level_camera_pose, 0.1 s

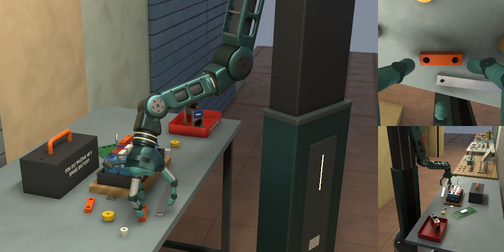R -97 631 1142, 12 99 0, 48 -6 87, 79, tips 0 -48 153, 42 24 152, -42 24 153. Base. Camera 1450, 0 35 94, 100 0 0
R476658536512599500548494587079t500500500i500500500m500500500 B500500500

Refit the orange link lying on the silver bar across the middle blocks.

R476659535512599500548494587080i501500500m499500500
